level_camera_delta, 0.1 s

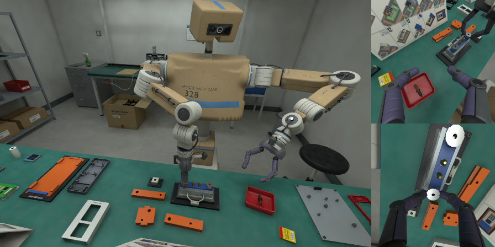R 8 553 474, 0 100 0, 14 0 -99, 21, tips 0 -19 145, 0 19 146. L 273 481 459, -60 70 -38, -63 -12 77, 60, tips 0 38 146, 0 -38 147. Base. Camera 641, 1 51 86, 100 -3 0

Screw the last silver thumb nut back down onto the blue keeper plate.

R501499500500500500485t500513495i500480492 L500500500500500500501t500500500i500500500 B500500500
